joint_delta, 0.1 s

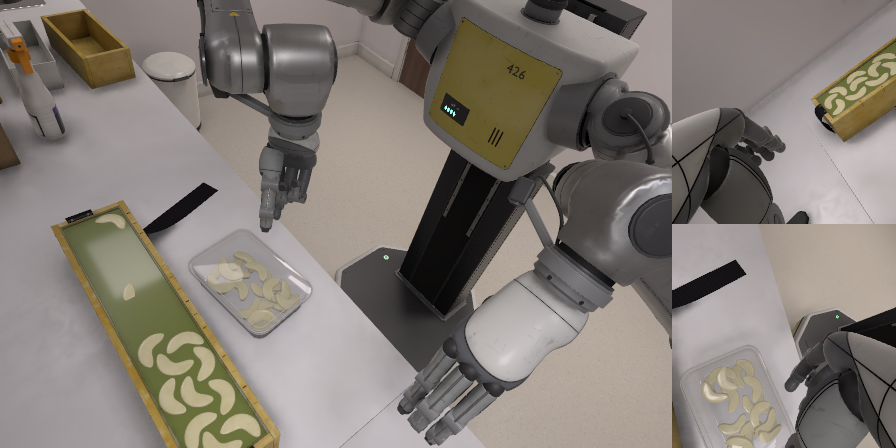R joints 99 39 -80 84 -75 90 26, 606 -4 163, 46 36 -81, -64 -50 -58, 43, tips 12 11 131, 16 93 132, 7 47 80, -11 43 71. L joints 47 64 -17 128 62 -102 55, 594 318 209, 0 0 -100, -100 0 0, 104, tips 9 10 133, 25 -112 135, 7 -113 135, -11 -113 131. Torso joints 692. Camera 856 343 632, -51 -45 -74, -76 63 14

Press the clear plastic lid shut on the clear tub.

R512531514563520513538499t500500500i500499500m500500500r500500500 L500500499500499500499500
